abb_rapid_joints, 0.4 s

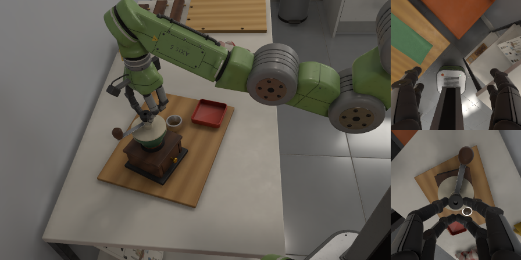R joints 51 18 75 22 115 153 144, 405 -595 206, -1 0 -100, 18 -98 0, 23, tips 19 -19 147, 18 20 147, -18 5 146, -18 -6 146. L joints -30 9 75 25 126 140 -113, 513 -57 146, 0 0 -100, 0 -100 0, 126, tips 18 74 147, 18 -74 147, -18 -74 147, -18 74 147. Torso joints 754. Base. Camera 644 -6 832, -35 -56 -76, -80 59 -7
T_ROB_R: MoveAbsJ [50.7,18.2,74.9,21.8,115.1,153.4,144.1], vmax, fine, tool0;
T_ROB_R: g_MoveTo 22.8;
T_ROB_R: Set_thumb [19.0,-19.2,146.6];
T_ROB_R: Set_index [18.4,19.6,146.6];
T_ROB_R: Set_middle [-18.4,4.8,145.7];
T_ROB_R: Set_ring [-18.4,-6.1,145.6];
T_ROB_L: MoveAbsJ [-30.4,9.3,75.2,24.6,126.0,140.1,-113.5], vmax, fine, tool0;
T_ROB_L: g_MoveTo 126.1;
T_ROB_L: Set_thumb [18.4,74.0,146.6];
T_ROB_L: Set_index [18.4,-74.1,146.5];
T_ROB_L: Set_middle [-18.4,-74.1,146.5];
T_ROB_L: Set_ring [-18.4,74.1,146.5];
Set_torso [753.6];
Set_base [0.0,0.0,0.0];

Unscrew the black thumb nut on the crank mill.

T_ROB_R: MoveAbsJ [50.8,22.3,75.5,13.6,121.7,145.1,109.4], vmax, fine, tool0;
T_ROB_R: g_MoveTo 8.0;
T_ROB_R: Set_thumb [18.1,-6.2,141.6];
T_ROB_R: Set_index [18.4,1.7,139.6];
T_ROB_R: Set_middle [-18.4,-10.2,137.5];
T_ROB_R: Set_ring [-18.4,8.8,137.6];
